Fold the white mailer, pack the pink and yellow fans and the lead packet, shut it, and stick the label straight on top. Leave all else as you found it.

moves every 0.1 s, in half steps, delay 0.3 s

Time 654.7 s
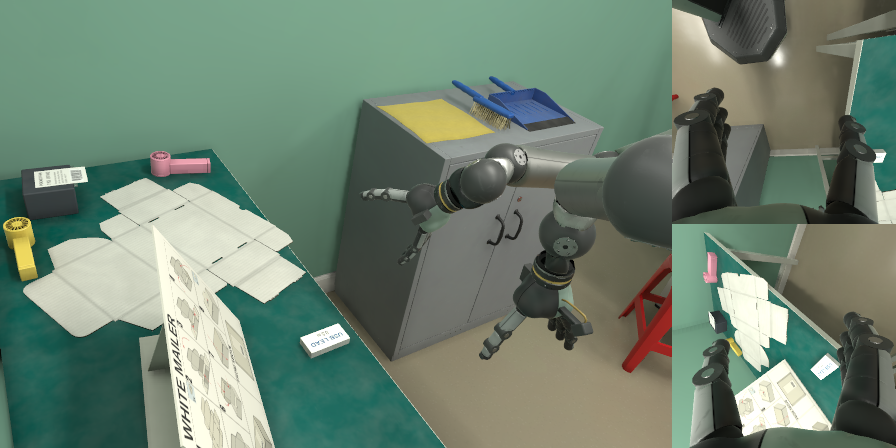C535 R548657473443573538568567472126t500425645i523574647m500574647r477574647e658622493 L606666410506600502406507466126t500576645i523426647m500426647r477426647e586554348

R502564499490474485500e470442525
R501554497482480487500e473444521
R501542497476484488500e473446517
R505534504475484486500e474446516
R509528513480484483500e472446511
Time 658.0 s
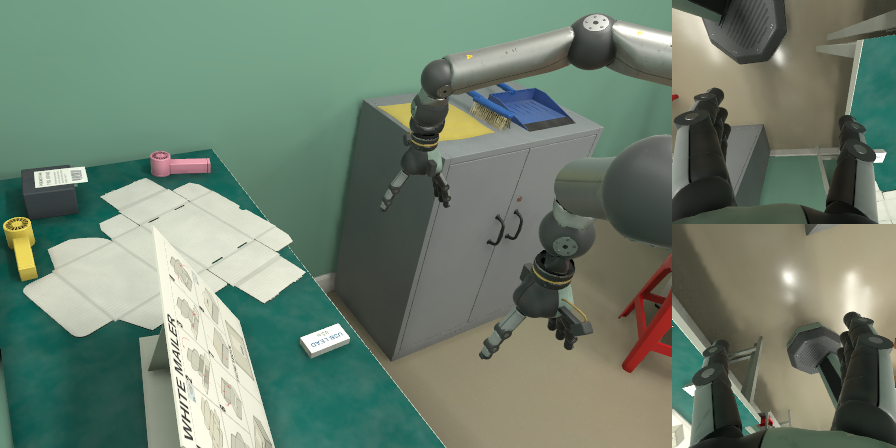C535 R568666516506600502594494534126t500425645i523574647m500574647r477574647e632563503 L606666411506600502406507466126t500576645i523426647m500426647r477426647e586554348

hold
Re494512494 Le501508497
Re497514495 Le503510496
R505500497 L501500497
Re496512493 Le502508495
hold
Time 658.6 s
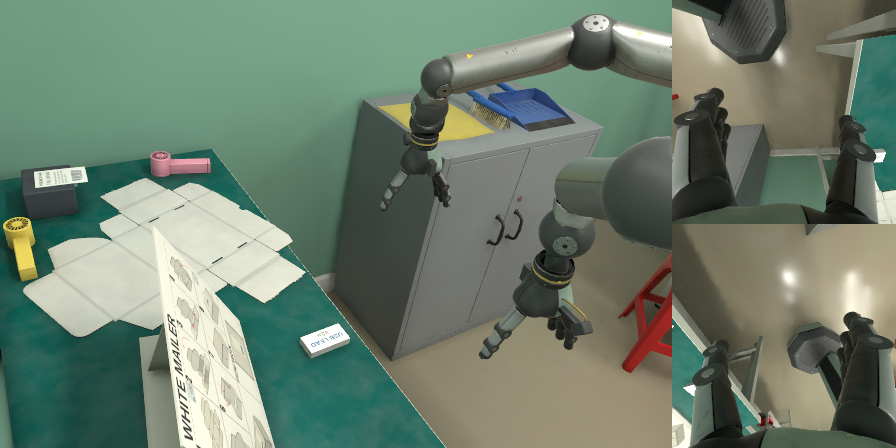C535 R568665515506600502594494534126t500425645i523574647m500574647r477574647e632563503 L606666411506600502406507466126t500576645i523426647m500426647r477426647e586555347

hold
L502498499
hold
hold
B502497502
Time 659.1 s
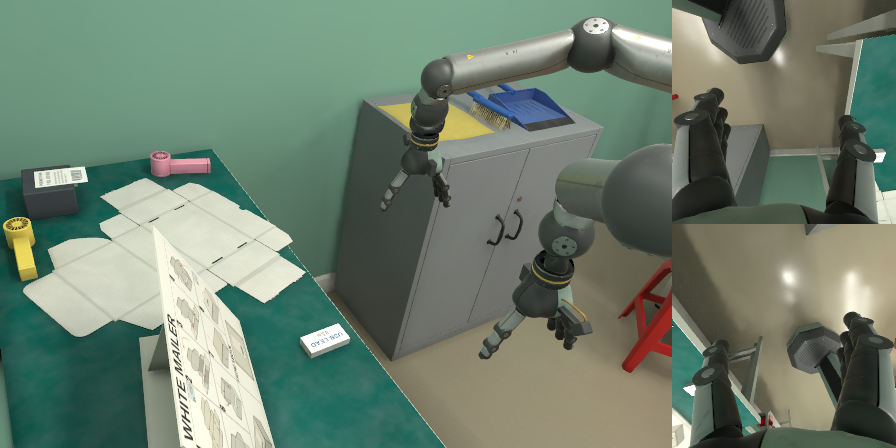C535 R568665515506600502594494534126t500425645i523574647m500574647r477574647e632564504 L606666411506600502406507466126t500576645i523426647m500426647r477426647e586556347

B506493504
B510488507
R499502503499500498500 B514483510
L501500502 B518478514
B522474517
B525470519
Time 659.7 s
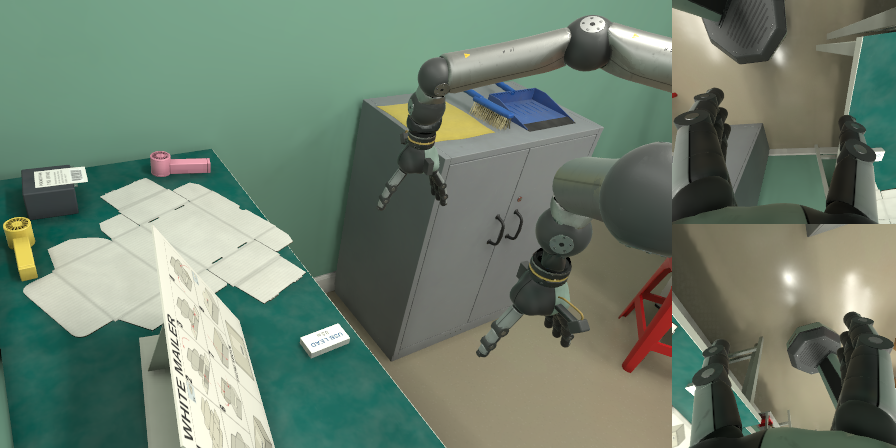C535 R566665516506600503593494535126t500425645i523574647m500574647r477574647e629564506 L604666412506600503407507465126t500576645i523426647m500426647r477426647e585556349

B529466521
B532462524
R504498498 B535459526
B538455528
B541452530
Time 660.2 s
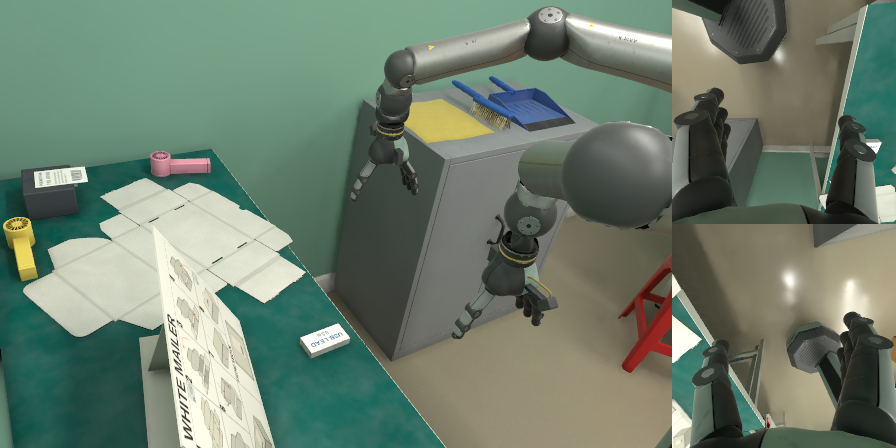C535 R548666525506600503591493541126t500425645i523574647m500574647r477574647e612565517 L594666423506600503409507459126t500576645i523426647m500426647r477426647e579556358

B543451532
B545449533
B546447534
B546446534
B548444536
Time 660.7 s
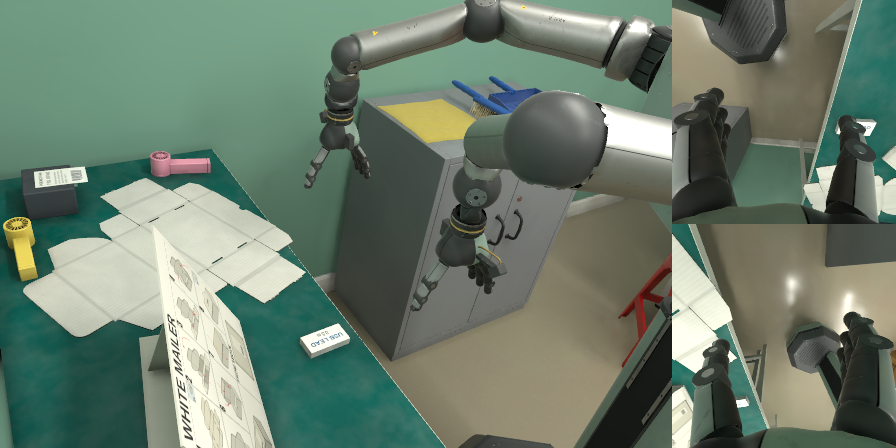C535 R519666536506600503586493551126t500425645i523574647m500574647r477574647e584565536 L575666440506600503414507449126t500576645i523426647m500426647r477426647e567556374

B548445536
B547445535
B546446534
B547446534
B545448533
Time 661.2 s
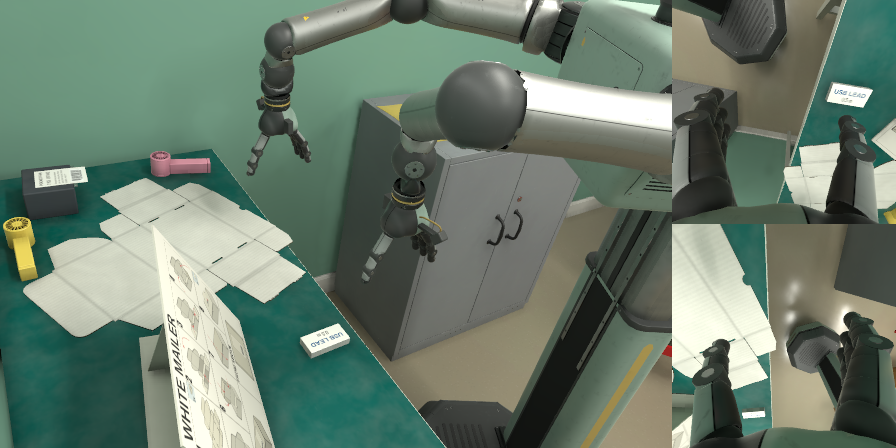C535 R482665545505600504578493562126t500425645i523574647m500574647r477574647e546565553 L551666457505600504422507438126t500576645i523426647m500426647r477426647e552556390

B543450532
B542452531
B539455529
B536458527
B532462524
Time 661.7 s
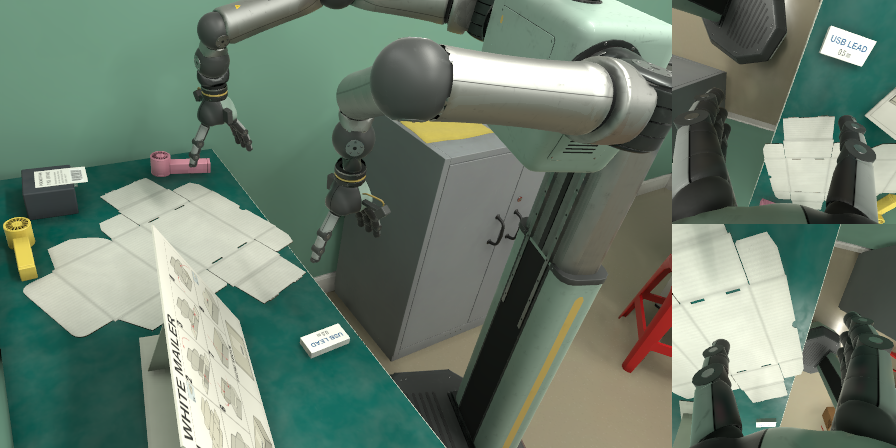C535 R446666549505600505570493571126t500425645i523574647m500574647r477574647e508565565 L525666471505600505430507429126t500576645i523426647m500426647r477426647e535556404

B530465522
B526468520
B522473517
B519477514
B515482511
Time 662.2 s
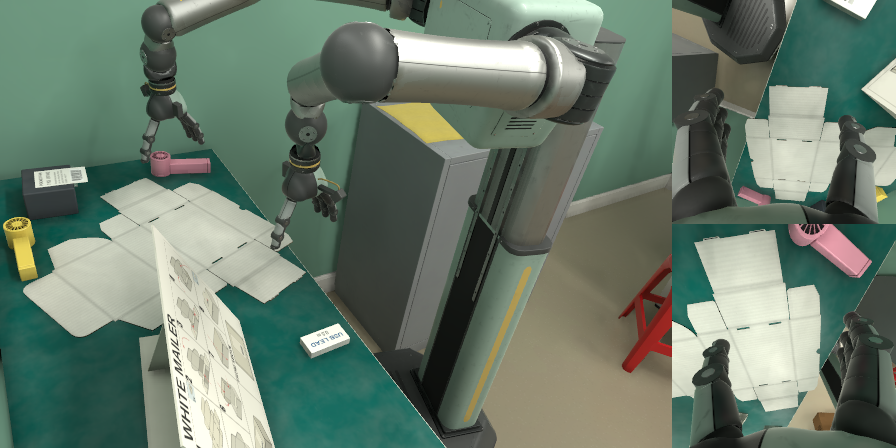C535 R417666548505600505562493578126t500425645i523574647m500574647r477574647e478564571 L504666478504600505438507422126t500576645i523426647m500426647r477426647e520556413

B511487508
B506492505
hold
hold
hold
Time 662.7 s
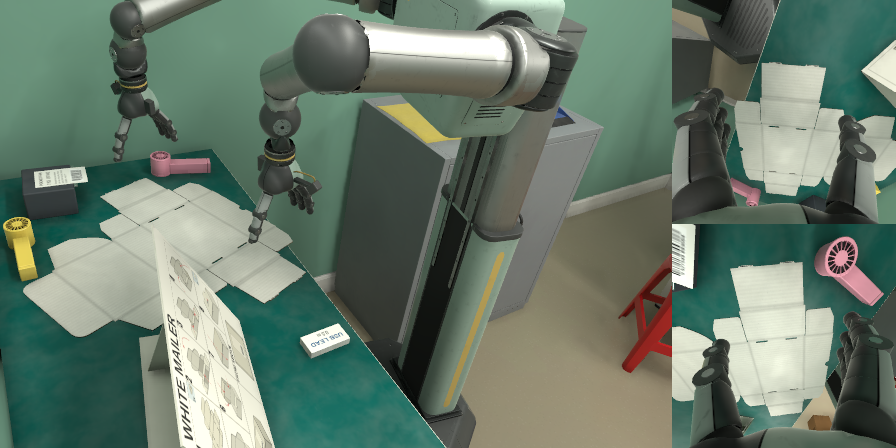C535 R403666547504600505558493581126t500425645i523574647m500574647r477574647e463564573 L493666482504600505442507419126t500576645i523426647m500426647r477426647e512556417

hold
hold
hold
hold
hold
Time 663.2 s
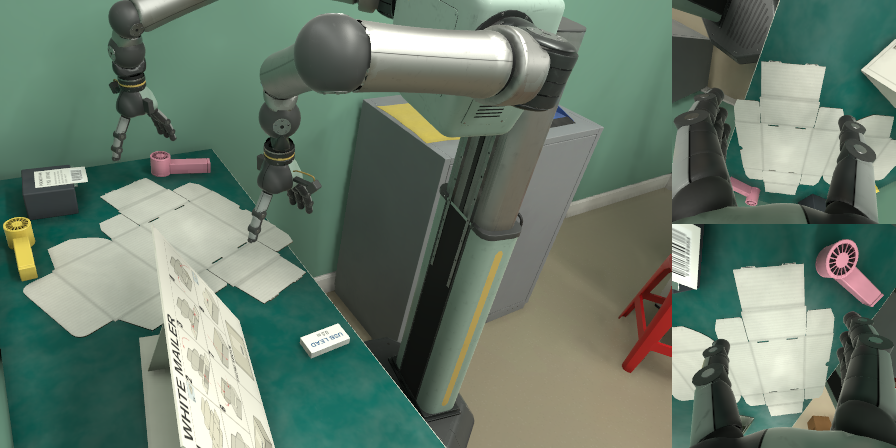C535 R402665547504600505558493581126t500425645i523574647m500574647r477574647e462564573 L493666482504600505442507419126t500576645i523426647m500426647r477426647e512556418

hold
R504502500 L504502498
R504516498e499524489 L502516499e500520500
R504532498e499540489 L502534499e500538500
R504544500e499550489 L502546499e500548500
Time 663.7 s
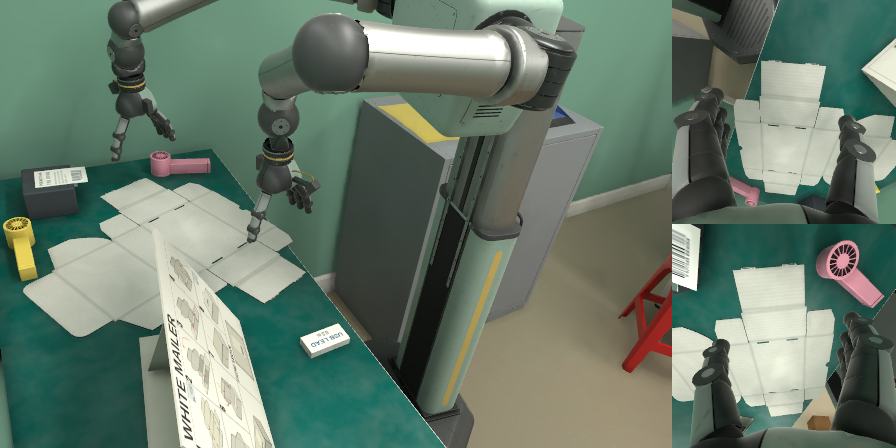C535 R402666547504600505558493581126t500425645i523574647m500574647r477574647e462564573 L492666482504600505442507419126t500576645i523426647m500426647r477426647e512556418

R502546499e500550487 L502548499e498548501
R504544500e499550489 L504546498e498546501
R504534500e500542491 L504536498e500538500
R504520500e499532494 L504520498e502526499
hold
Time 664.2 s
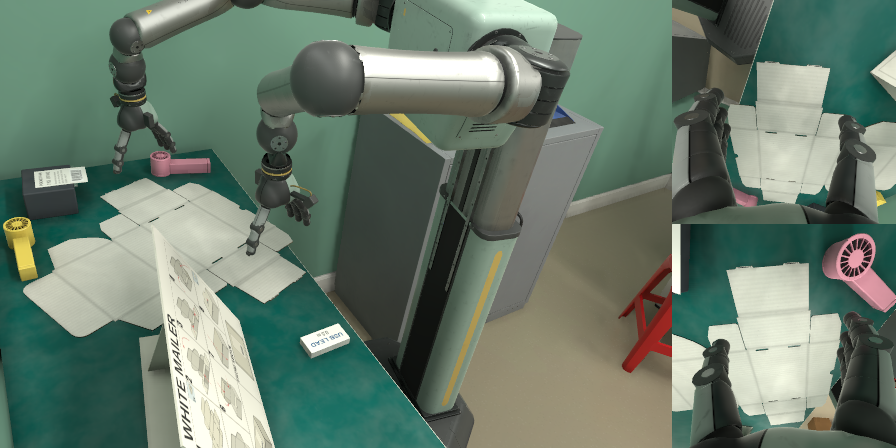C535 R402675547504600505558493581126t500425645i523574647m500574647r477574647e462574572 L492676482504600505442507419126t500576645i523426647m500426647r477426647e512566418

hold
R504496500
hold
hold
R485524481 L487528484
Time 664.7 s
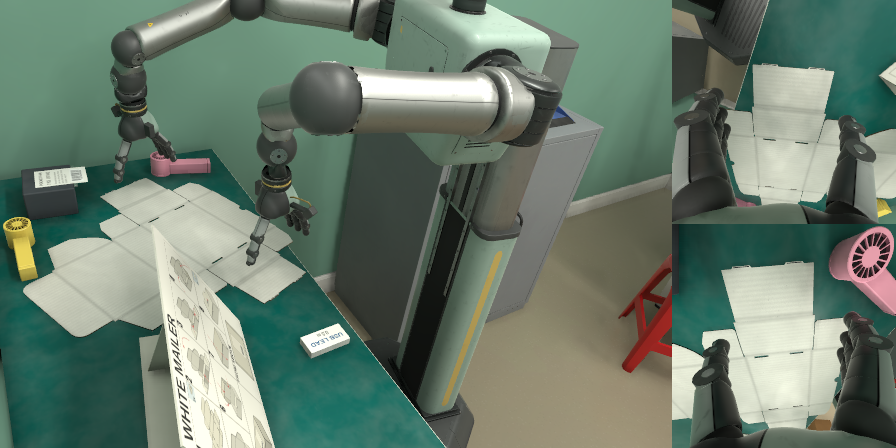C535 R402680547504600505558493581126t500425645i523574647m500574647r477574647e462579573 L492680482504600505442507419126t500576645i523426647m500426647r477426647e512571418

R471550466 L475558470
R476570467 L481576474
R489574483 L493576488
R501562497 L504562498
R505538502 L504540503
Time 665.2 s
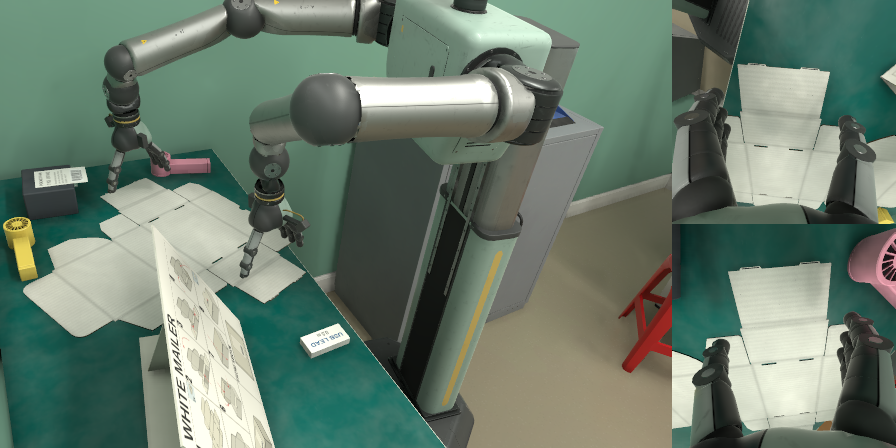C535 R398688543505600505558493581126t500425645i523574647m500574647r477574647e462586562 L489689478504600505442507419126t500576645i523426647m500426647r477426647e512575417

R508524502e510524488 L504524503
R508516502e505512497 L504516500
R508510502e504510498 L502510499
hold
hold
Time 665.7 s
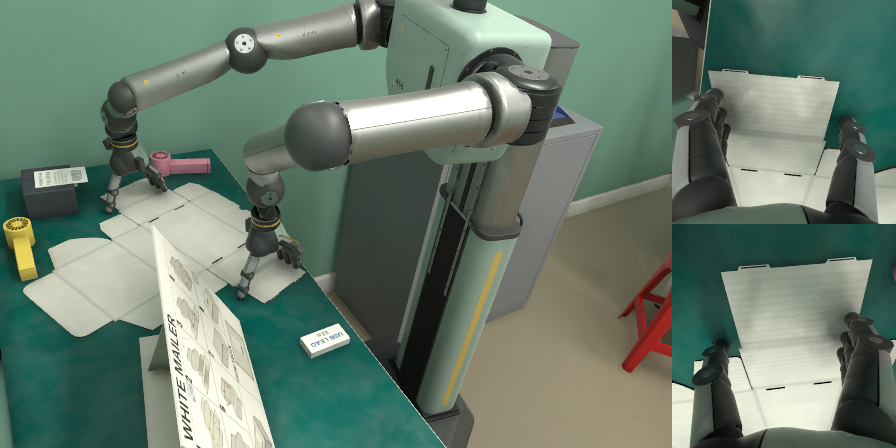C535 R396701541504600505558493581126t500424645i523574647m500574647r477574647e466602549 L489702478504600505442507419126t500576645i523426647m500426647r477426647e511585419

R508506502504500498500
hold
L503504501t500499501
R513504507 L508504507t500498501
R515502512 L512506514
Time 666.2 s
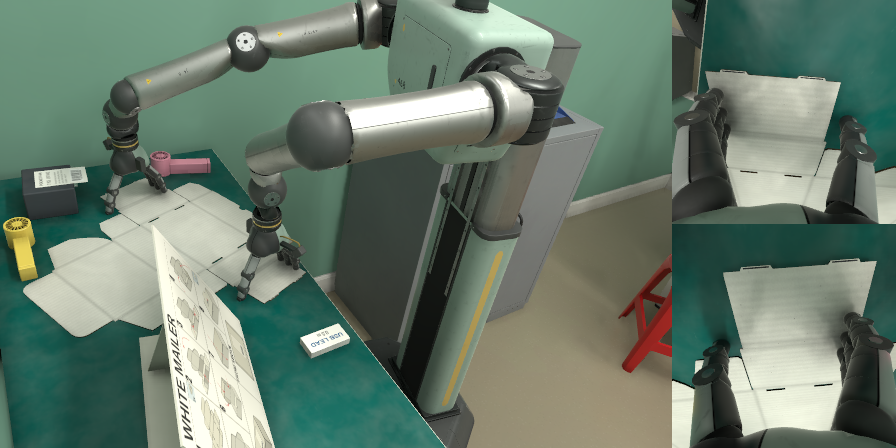C535 R396701541503600504557495582126t500425645i523574647m500574647r477574647e466601551 L489703478503600504442505419126t500576645i523426647m500426647r477426647e511586420

R519502515t500499500 L511504512
R525502518 L511502508t500494502
R547504520504506495500 L521502500t500492503
R568502521504508495500t500504502e492482583 L532502497503504496500t500491504
R578498520504508498500t500508503e497488597 L542502494503506496500t500490505e508498485
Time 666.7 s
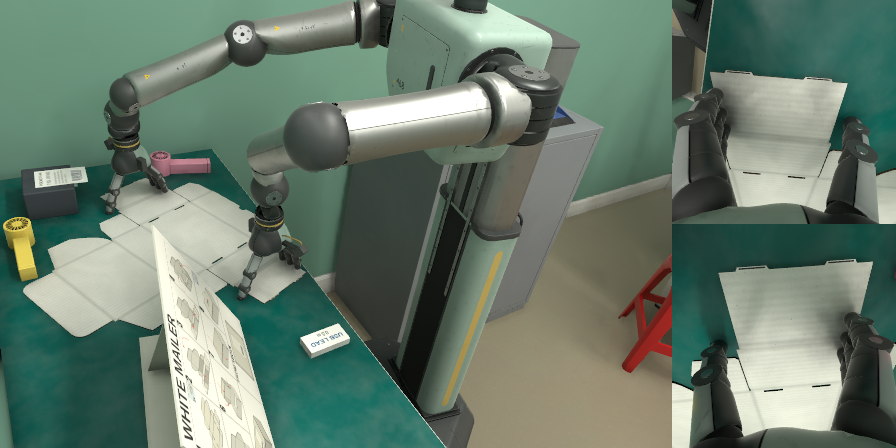C535 R397702542503600504557495582126t500421644i523574647m500574647r477574647e465599554 L490703479503600504442505419126t500581643i523426647m500426647r477426647e510586421

R581498520504508498500t500510504 L544502493504506498500t500489505e509496482
R580498519503508496500t500511505 L544502488503506496500
R576498516501510497500t500510504 L543504484503506496500t500489505
R577500518501512497500t500509504 L543504482503508496500t500489504
R578500520503512496500t500509504 L543504482503510496500t500489504
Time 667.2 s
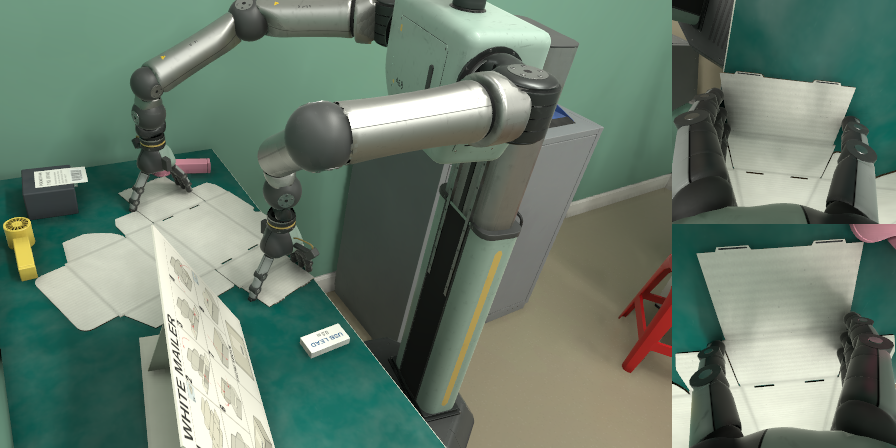C535 R413702547503600505564495577126t500421643i523574647m500574647r477574647e463593579 L497703478502600504437505422126t500579644i523426647m500426647r477426647e511585418

R578500520503512496500t500508503 L542504480504510495500
R577500521503512496500 L542504480503510494500e518512470
R577500522503514496500t500508503 L542506478502510495500e522522465
R577500522501514497500 L542506478502512495500e522520468
R577500521502512499500 L541506476502512495500
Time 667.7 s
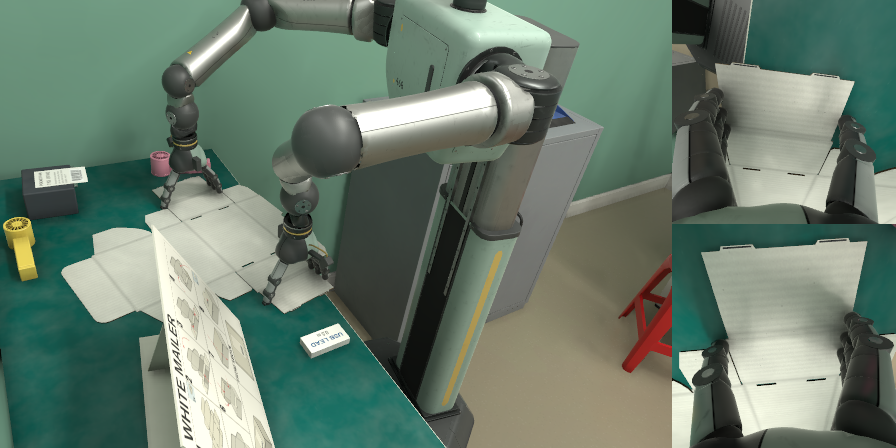C535 R431701552504600504573495569126t500424645i523574647m500574647r477574647e467591597 L505702474503600504430505429126t500575645i523426647m500426647r477426647e514584414

R576500519504514498500 L540506477502514495500
R565500515503512496500 L535506477503514494500
R557500513501510497500 L533506478503512494500
R549500510501508497500 L532506479502510495500t500492503
R543500509503508496500 L528506481502510495500e517510477
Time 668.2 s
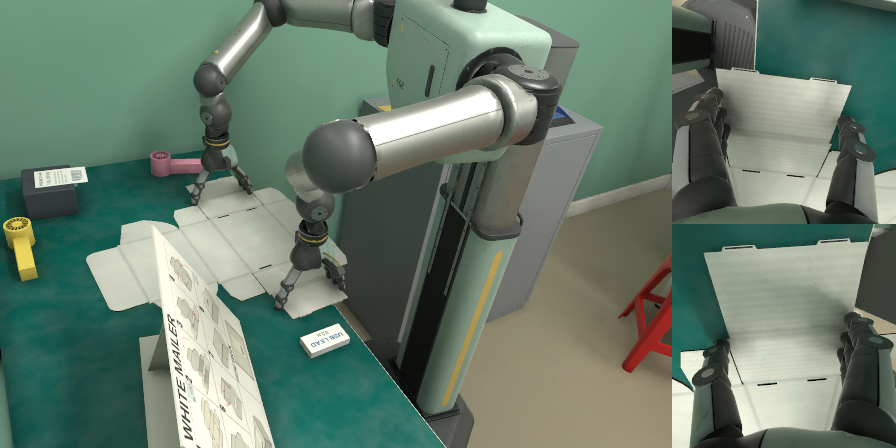C535 R450701557504600504581495558126t500425645i523574647m500574647r477574647e474592610 L513703469503600503420504440126t500575645i523426647m500426647r477426647e518586407

R529500507t500506502 L521506484502506495500t500493503e517514480
R516500505
R508500502
hold
Rt500505503
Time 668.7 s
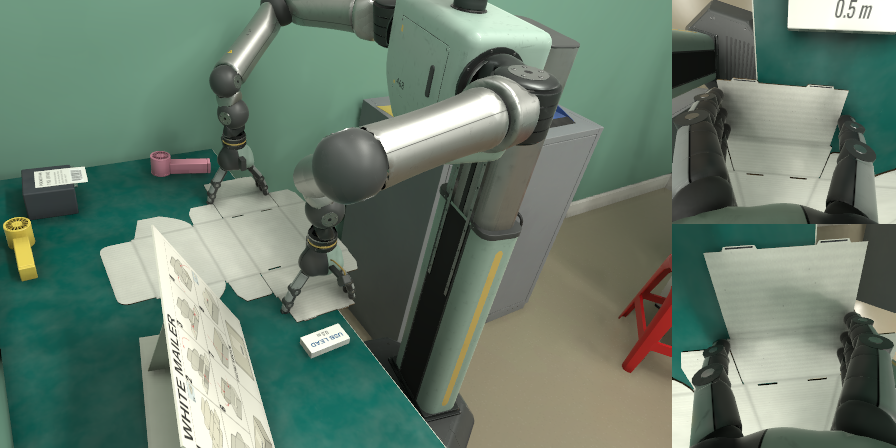C535 R459701559505600503585494552126t500425645i523574647m500574647r477574647e477592615 L518703465503600503414504449126t500575645i523426647m500426647r477426647e521587403

R505492502e494488494 L511498494e504496495
R505476502e494474494 L509482495e504482495
R504460500t500505502e497464495 L508464498t500494502e504468495
R502452499500500500500t500499499e498458496 L504456500t500501500e501458497
R502456499t500496498e498458496 L502456499t500505498e500458500
R502468499e497466495 L500468500t500506497e500466500
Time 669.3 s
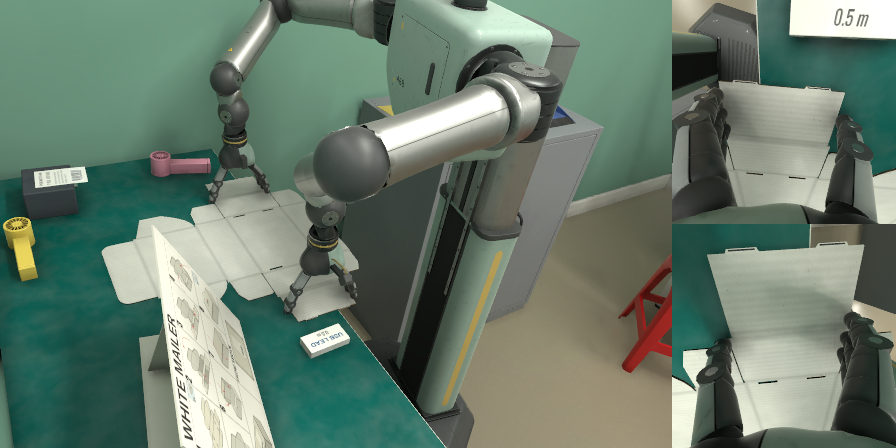C535 R459699559506600504585493552126t500428647i523574647m500574647r477574647e477589615 L519701464505600503415506448126t500571647i523426647m500426647r477426647e522585402

Rt500496498
R502496499 L502498499
hold
Lt500501500
hold
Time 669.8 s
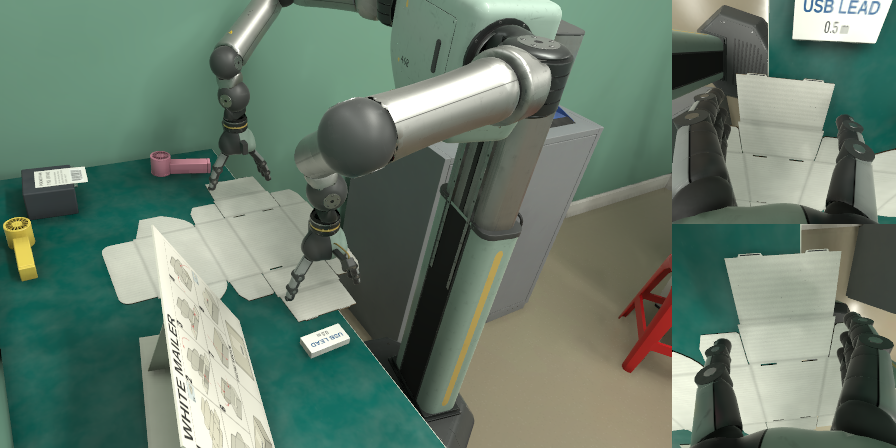C535 R459690559506600503585493553126t500426646i523574647m500574647r477574647e477580615 L519692465506600504415507447126t500574646i523426647m500426647r477426647e522576402

R505498497499500503500t500502500i500499500m500499500r500499500 L496498502t500498500i500502500m500502500r500502500
R521496484494500510500t500505500i500495500m500495500r500495500 L465494514t500494500i500505500m500505500r500505500
R540492472489500517500t500508500i500492500m500492500r500492500 L430488530499500503500t500491500i500508500m500508500r500508500
R547492468488500520500t500510500i500490500m500490500r500490500 L412486540t500489500i500510500m500510500r500510500
R547492468486500521500t500510500i500489500m500489500r500489500 L411486541499502503500t500490500i500511500m500511500r500511500
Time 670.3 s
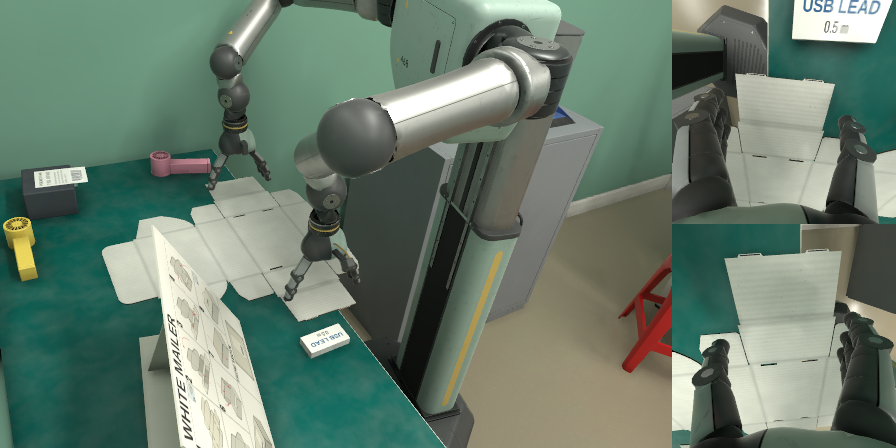C535 R460690559505600503585494552126t500425645i523574647m500574647r477574647e477580616 L518692465506600504415507447126t500575645i523426647m500426647r477426647e522576402

R548492466486500521500t500509500i500489500m500489500r500489500 L411486538497502504500t500492500i500511500m500511500r500511500
R549490465487500523500t500507500i500489500m500489500r500489500 L411486538t500494500i500511500m500511500r500511500e466488563
R549490465487500523500t500506500i500489500m500489500r500489500 L411486538499500503500t500494500i500511500m500511500r500511500
R548492466486502521500t500506500i500489500m500489500r500489500 L415486536499500503500t500494500i500511500m500511500r500511500
R549492465484500522500t500507500i500489500m500489500r500489500 L411486538497500504500t500493500i500511500m500511500r500511500
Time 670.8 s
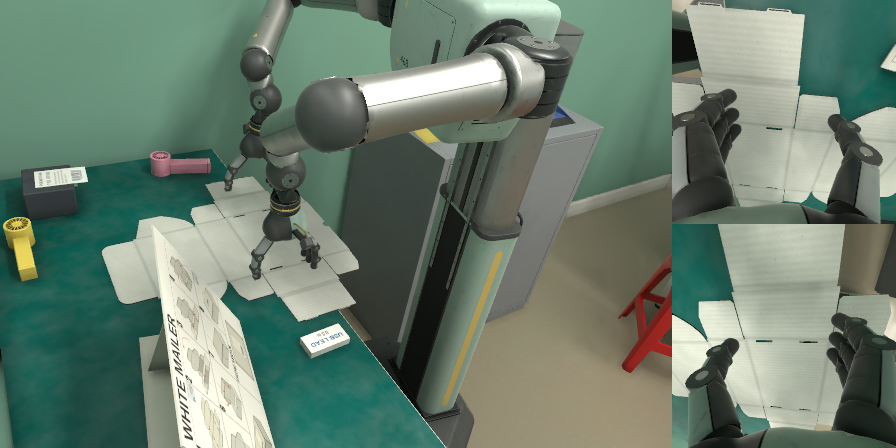C535 R470689551487599492584515552104t500437645i523559647m500559647r477559647e482582622 L496689474504600502415504448103t500562645i523441647m500441647r477441647e513574415

R548492466484500522500t500508500i500489500m500489500r500489500 L413486537498500505500t500492499i500511500m500511500r500511500
R541492471487500518500t500509500i500489500m500489500r500489500e516520509 L425488533t500491499i500512500m500512500r500512500
R537494471490500515500t500510500i500488500m500488500r500488500e517524511 L439490526499500503500t500491500i500512500m500512500r500512500
R530494475491500514500t500510500i500488500m500488500r500488500e527528517 L446490522t500490500i500512500m500512500r500512500
R519496490496500509500t500510499i500488499m500488499r500488499e523518513 L468494512499500503500t500490500i500512500m500512500r500512500
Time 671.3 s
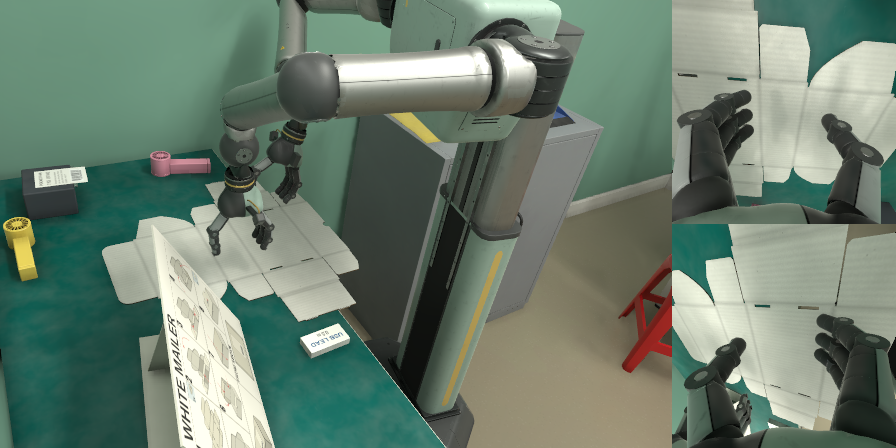C535 R482687541467592480579538548080t500446646i523543647m500543647r477543647e486588625 L471685485502600501415502448079t500554646i523457647m500457647r477457647e506573433

Rt500510499i500494499m500494499r500494499 L493498504t500490500i500505500m500505500r500505500
Rt500510500i500494500m500494500r500494500 Lt500490500i500506500m500506500r500506500
Rt500510500i500496500m500496500r500496500 Lt500489500i500504500m500504500r500504500
Rt500511500 Lt500488500
R502498499i500499500m500499500r500499500 Lt500497499
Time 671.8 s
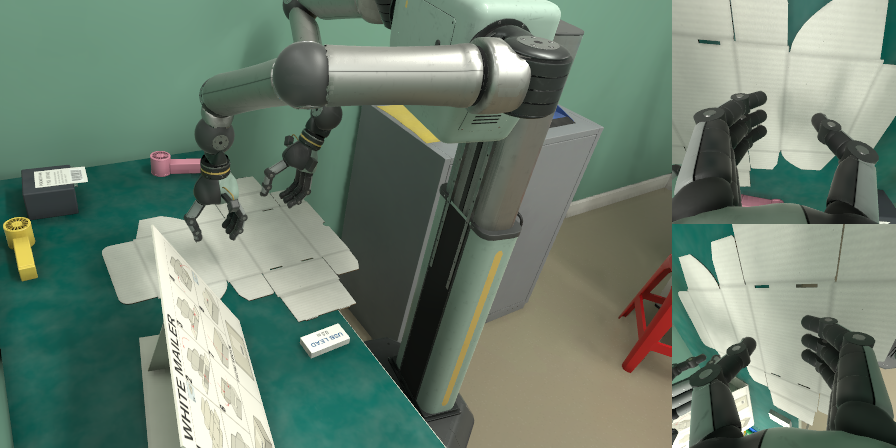C535 R488686537459588475575548546051t500459645i523527646m500527646r477527646e491593627 L459684490501600500415501448050t500541645i523473647m500473647r477473647e503574443

Rt500506498i500496499m500496499r500496499 Lt500490497i500506498m500506498r500506498
Rt500501500i500499500m500499500r500499500 L504496498t500498500i500501500m500501500r500501500
Rt500503500 Lt500496500
Rt500505499i500499500m500499500r500499500 L504498498t500500501i500499500m500499500r500499500
Rt500514496i500494498m500494498r500494498 Lt500490498i500504499m500504499r500504499
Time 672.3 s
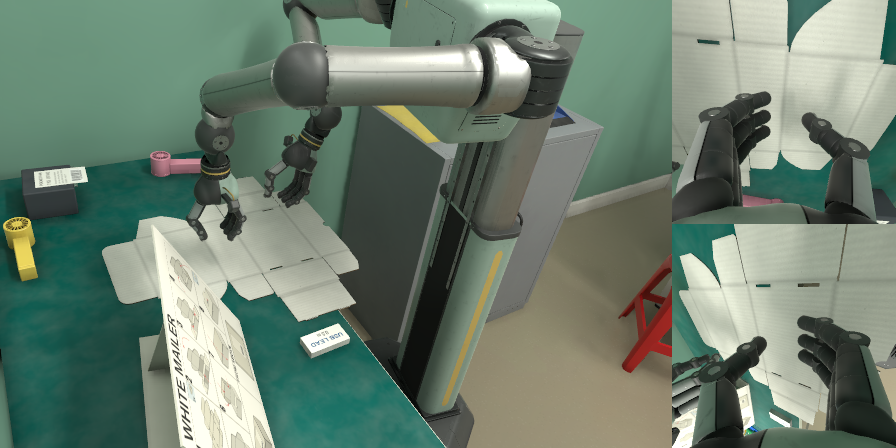C535 R488686537459588475575548546035t500471645i523524646m500524646r477524646e491593627 L459684490500600500415501448035t500530645i523477647m500477647r477477647e503574443

Rt500502500i500501500m500501500r500501500 Lt500498500i500499500m500499500r500499500
Rt500502500i500499500m500499500r500499500 B496500500
Rt500496502i500503501m500503501r500503501 Lt500502501 B483500501
Ri500502501m500502501r500502501 B468500502
B457500502
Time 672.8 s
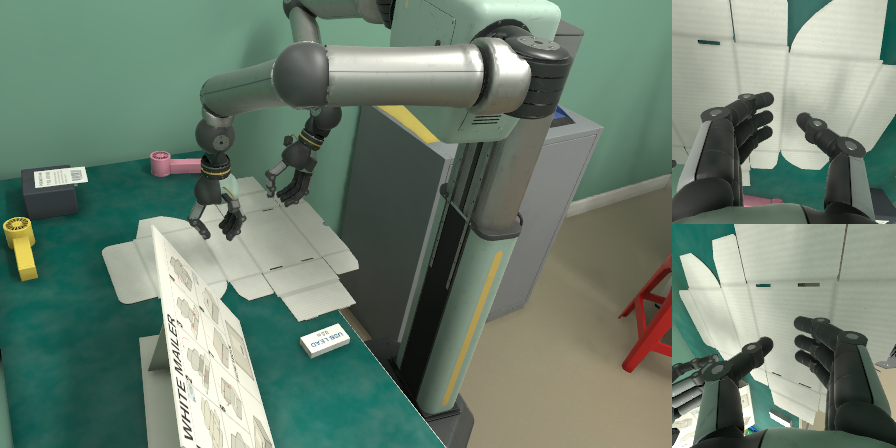C535 R488686537459588475575548546022t500479643i523520645m500520645r477520645e491593627 L459684490500600500415500448025t500523644i523480646m500480646r477480646e503573443

B453499502
B458499502
B472500501
hold
hold
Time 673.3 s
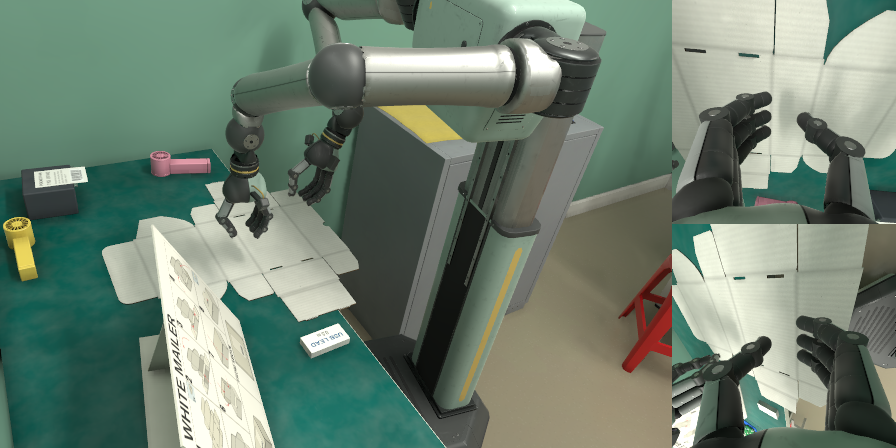C535 R504685542459588475574548546029t500476645i523523647m500523647r477523647e506593633 L476683496500600500415500448029t500525645i523478646m500478646r477478646e520573448

hold
hold
hold
hold
hold
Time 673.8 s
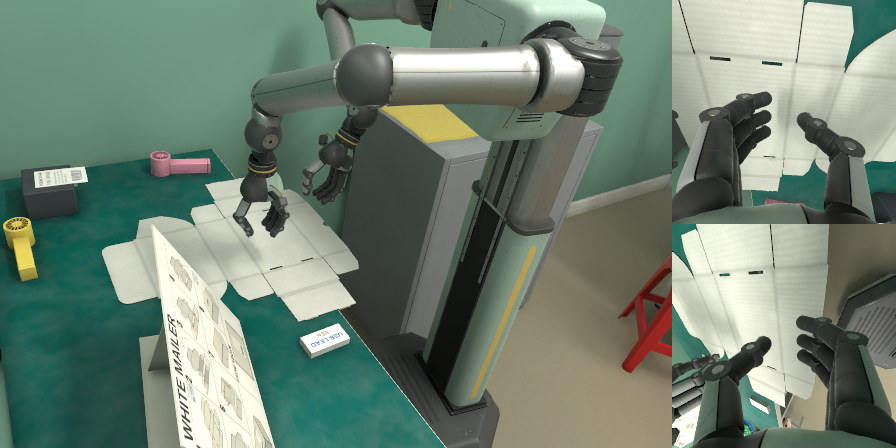C535 R509686544459588475575548546029t500476645i523523647m500523647r477523647e512593635 L481684497501600500415501447029t500525645i523477646m500477646r477477646e527574451

hold
hold
hold
R513528511e519518510 L505536509
R522558525500502500500e529536512 L505572518
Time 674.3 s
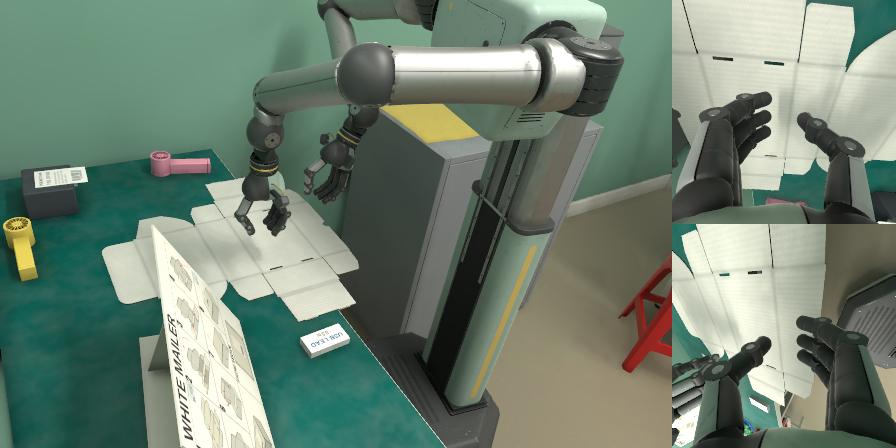C535 R511686545459587475574548546029t500476645i523523647m500523647r477523647e513593635 L483683498500600500415500447029t500525645i523477646m500477646r477477646e527573451

R519570528 L504582520498502501500
R509564518 L500566513499502503500
R497550504 L500550504e509548520
R485532490 L502534499e508540511
R478514484 L504520498
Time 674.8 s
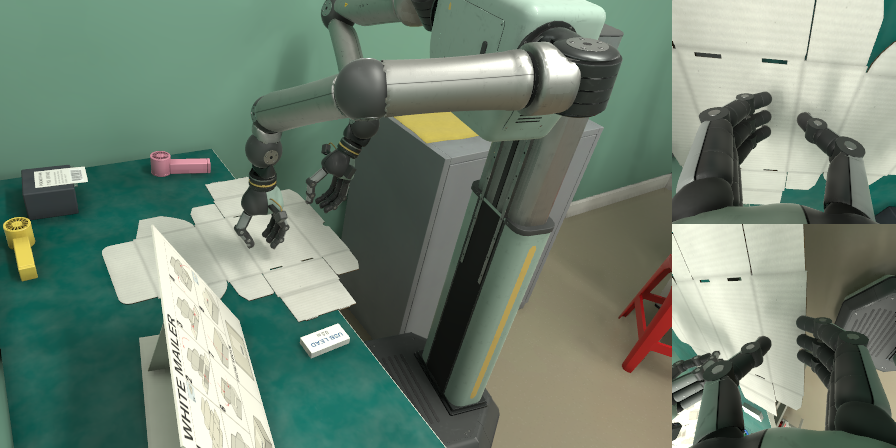C535 R513694548459588475575548546029t500476645i523523647m500523647r477523647e516599636 L482694500501600500415501447029t500525645i523477646m500477646r477477646e527582457

R472504481
R475486484503500496500 Li500499501m500499501
R485462488504500491500 Lr500499501
R488448490507500487500e468462487
R484448491509500486500i500498499e449458464 Lt500501501r500499501
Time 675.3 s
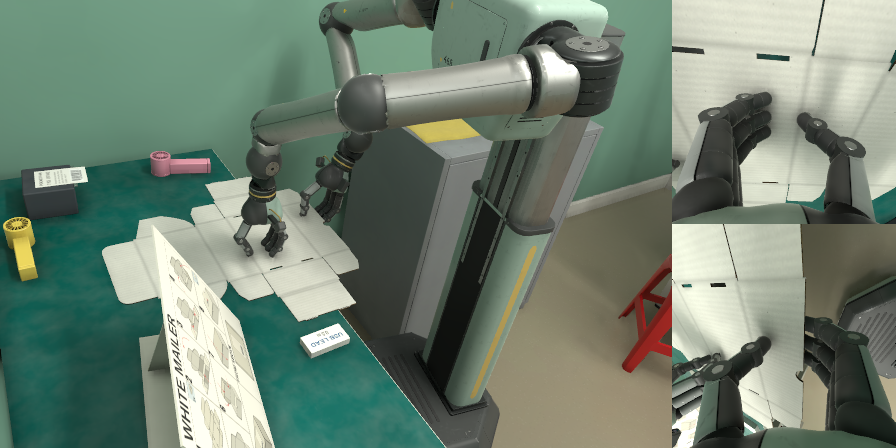C535 R509704546458587475575549546030t500476645i523523647m500523647r477523647e514602632 L482702502499600500415499448029t500524644i523478646m500478646r477478646e528589460

R477452487510500485500m500498499r500498499e445466452
R468454483511500483500e448472444
R460458480513500482500i500496499m500496499r500497499 Li500498502m500498502r500498502
R450464479514502484500m500496499r500496499 Lt500501501
R446474479512502485500i500495499
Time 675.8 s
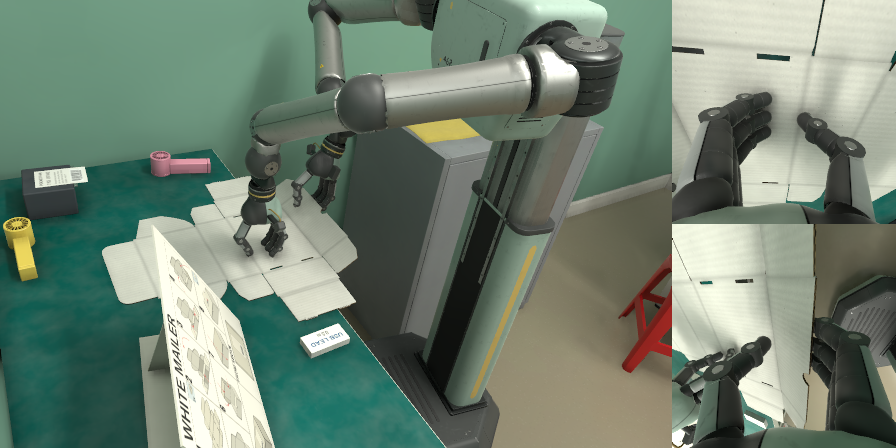C535 R505693544468593480579538548032t500476645i523525647m500525647r477525647e505594627 L482702502500600500415500448029t500525645i523478646m500478646r477478646e528589460

R444484475510500485500m500495498 Lm500497502r500497502
R443496474510500485500r500495498
R446508474508500489500i500495498 Lr500497501
R444516475m500496499 Li500497501
R448532475502500499500 Lr500496501
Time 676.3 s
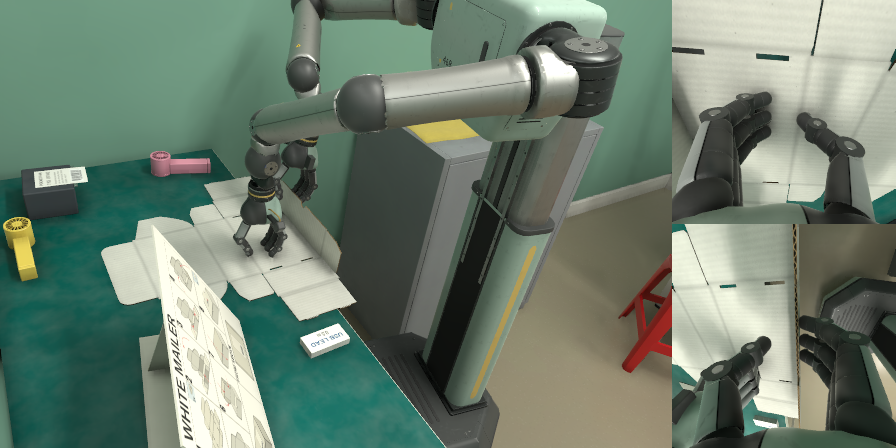C535 R493686538483598489584520551031t500476645i523524647m500524647r477525647e495588614 L482702502500600500415500448029t500524645i523478647m500478647r477478647e528589460

R453542475m500497500r500497500 Lm500497501
R471530484i500498500
Lt500502501
Li500497502m500496501
Ri500495500 Li500496502r500495501
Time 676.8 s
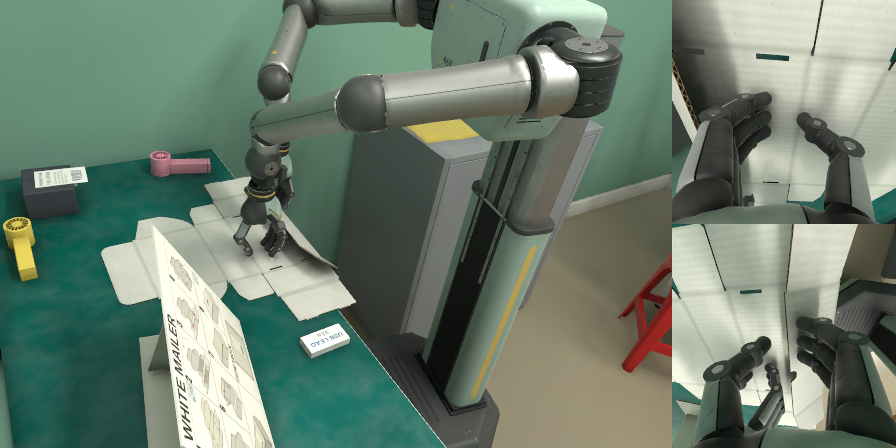C535 R480691533490599493585512551030t500476645i523523646m500523646r477523646e491590604 L482702502500600500415500448029t500524645i523478646m500478647r477478647e528589460

Rm500494500r500494500
Ri500494500 Lm500495502
Rr500493500
Ri500493500m500493500 Lr500495502
Rm500492500r500492500 Li500495502
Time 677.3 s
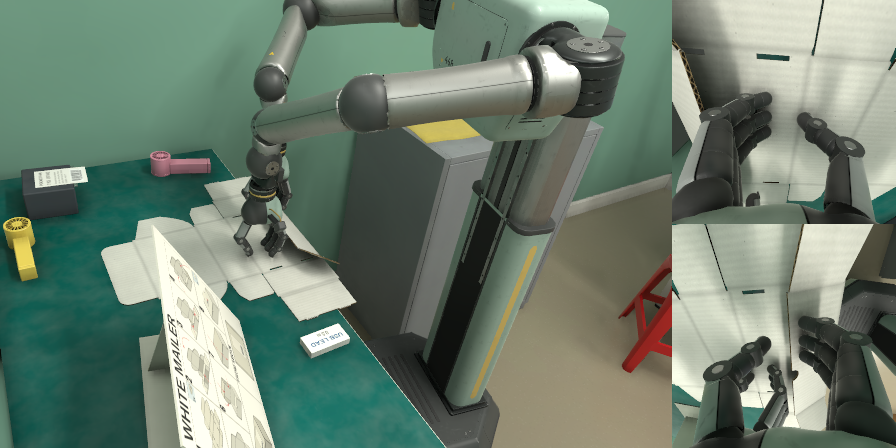C535 R479692532491599494585511551032t500476645i523525646m500525646r477525646e491590603 L482702502499600500415499448029t500525645i523478646m500478646r477478646e528589460

Ri500492500 Lm500494502
Rr500491500
Rm500492499
Ri500492499m500492499r500491499
Rm500492499 Lr500495501
Li500494502
Rm500491498 Lm500493501
Ri500492498r500491498 Lm500493502r500495502
hold
Ri500492498r500491498
Rr500491498
hold
hold
Li500493503
Lt500503502
hold
Lt500503501i500493502r500495501
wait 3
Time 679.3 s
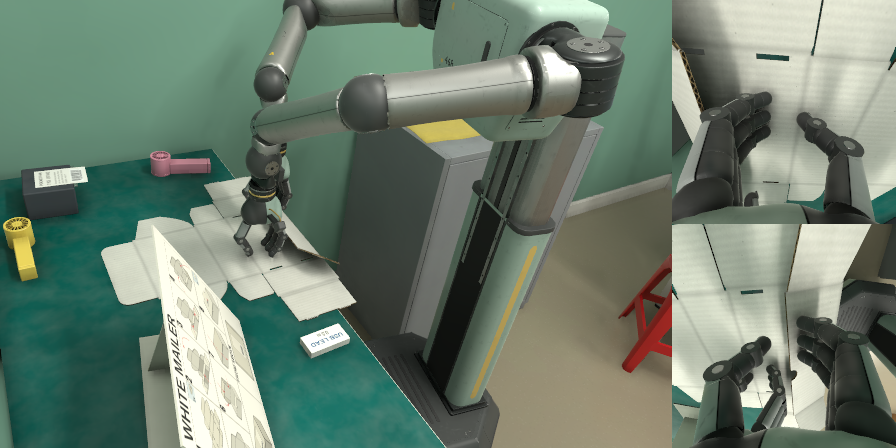C535 R480692532491599494585511552029t500476645i523523646m500523647r477523646e491590603 L482702502499600500415499448030t500524645i523478647m500477647r477477647e528589460

R497500499i500493499e503496510
R510484506e504486520 Li500492502
R526476511i500495499
R543474518m500497499 Lt500504501
R558478524496500509500i500504501r500499500 Lt500505501r500498501
R563480530493500513500t500501500i500503501m500502501r500500501 L508514498m500497501
